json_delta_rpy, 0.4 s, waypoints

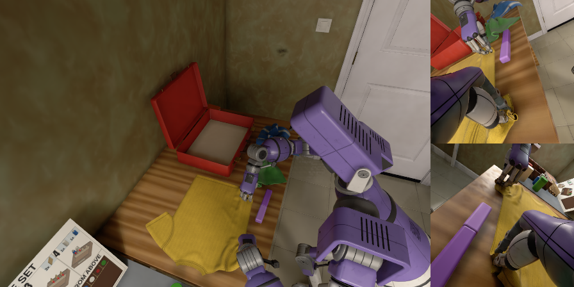R 424 -102 20, 0 0 -100, 10 100 0, 0, tips 14 38 125, 20 53 126, 1 51 126, -12 47 122. L 359 150 24, 0 -1 -100, -33 95 -1, 0, tips 11 -40 124, 21 -49 125, 3 -52 125, -13 -47 121. Base. Camera 294 601 1009, 28 -68 -67, -94 -35 -3

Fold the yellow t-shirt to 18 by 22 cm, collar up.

{"right": {"position": {"x": -1.4, "y": 0.1, "z": -3.8}, "rotation": {"roll": 0.0, "pitch": -0.1, "yaw": -0.1}, "thumb": {"thumb_x": 5.1, "thumb_y": 37.3, "thumb_z": -19.5}, "index": {"index_x": -1.0, "index_y": -23.2, "index_z": -11.2}, "middle": {"middle_x": 3.3, "middle_y": -11.9, "middle_z": -6.5}}, "left": {"position": {"x": -1.5, "y": 0.0, "z": -7.7}, "rotation": {"roll": 0.1, "pitch": 0.1, "yaw": 0.0}, "thumb": {"thumb_x": 8.6, "thumb_y": -33.8, "thumb_z": -16.9}, "index": {"index_x": -2.7, "index_y": 21.4, "index_z": -10.5}, "middle": {"middle_x": 1.5, "middle_y": 10.4, "middle_z": -5.6}, "ring": {"ring_x": 0.1, "ring_y": 0.1, "ring_z": 0.7}}}
